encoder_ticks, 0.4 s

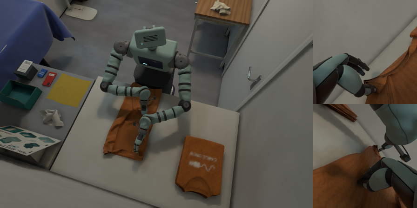R joints 79 25 -72 112 58 -113 123, 488 63 14, 19 4 -98, 96 19 19, 0, tips 10 40 102, 17 35 103, 2 40 105. L joints 77 36 -60 80 25 -69 95, 739 88 63, 52 0 -85, -85 0 -52, 37, tips 11 -14 104, 20 -64 107, 2 -63 106. Torso joints 154. Base. Camera 936 275 1315, -40 -11 -91, -29 96 1
2952,2331,1231,3321,2704,762,3443,0,10,40,102,17,35,103,2,40,105,2925,2462,1368,2962,2333,1261,3128,37,11,-14,104,20,-64,107,2,-63,106,154,0,0,2048

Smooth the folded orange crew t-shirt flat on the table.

2951,2331,1230,3320,2702,765,3442,0,16,58,93,15,23,96,4,32,100,2891,2472,1368,3002,2268,1251,3165,46,12,-10,104,18,-69,106,3,-69,105,154,0,0,2048
